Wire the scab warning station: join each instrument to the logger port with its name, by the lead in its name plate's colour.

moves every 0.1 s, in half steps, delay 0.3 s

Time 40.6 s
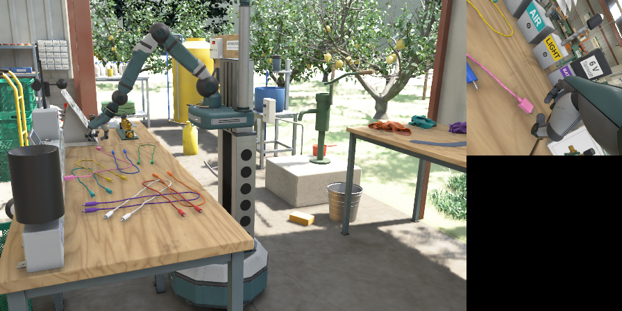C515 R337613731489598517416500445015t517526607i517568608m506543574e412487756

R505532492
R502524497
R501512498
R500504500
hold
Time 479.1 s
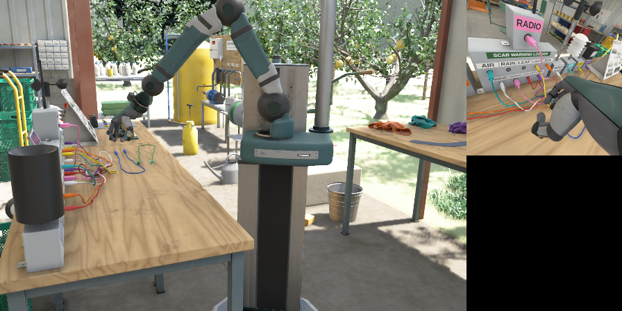C515 R401584604489593465417511554013t517527606i518566607m506544574e498474603

B501500427
B501500433
B500500440
R500500500 B500500448
B500500458
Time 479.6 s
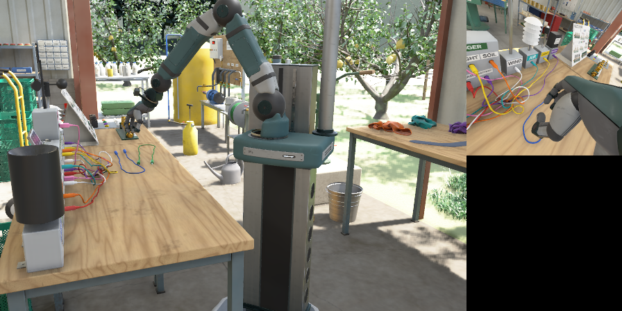C515 R403584642480593469435511575013t517527606i518566607m506544574e496474615

B500500467
R499500497 B500500477
B500500487
hold
hold
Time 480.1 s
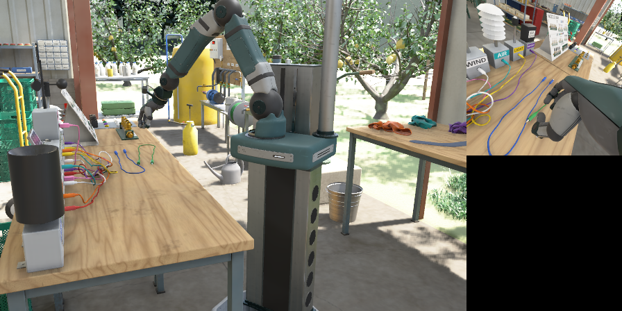C515 R408584663476593473447511584013t517527606i518566607m506544574e496474622

R500500500
hold
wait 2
R484504513507490497500
R465508528513480494500
R452514538518474490500
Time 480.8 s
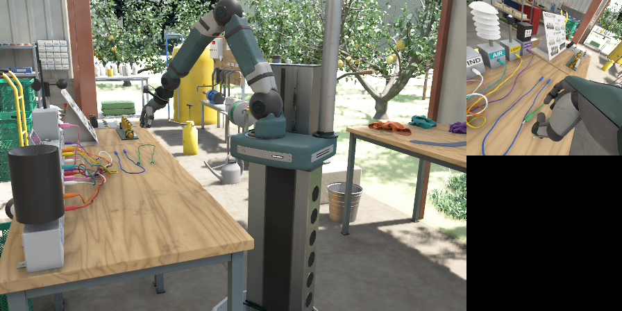C515 R409584665475593473448511585013t517527606i518566607m506544574e496474623

R451516539520472491500
R452516540522470493500
R455516540523470491500
R454518542521470490500
R457520541521472490500
